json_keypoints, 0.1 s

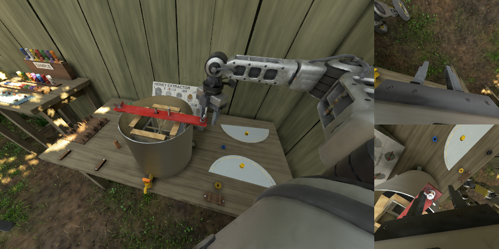R 419 -300 333, 0 0 -100, -98 -20 0, 56. L 425 422 200, -1 0 -100, 59 81 0, 40. Base. Head -28 44. Camera 113 -38 672, 64 -34 -69, -47 -88 0
{"right": {"points": [418.4, -300.4, 452.9, 455.6, -292.2, 333.0, 381.4, -307.5, 332.8]}, "left": {"points": [425.7, 422.1, 319.8, 442.8, 446.6, 199.8, 407.3, 397.6, 199.9]}, "base": [0.0, 0.0, 0.000], "head": [-0.490, 0.767]}

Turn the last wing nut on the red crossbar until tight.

{"right": {"points": [408.3, -317.9, 451.9, 443.1, -303.2, 331.9, 373.3, -332.3, 331.9]}, "left": {"points": [425.7, 421.9, 320.1, 442.7, 446.5, 200.0, 407.3, 397.5, 200.2]}, "base": [-0.1, -0.1, 0.000]}
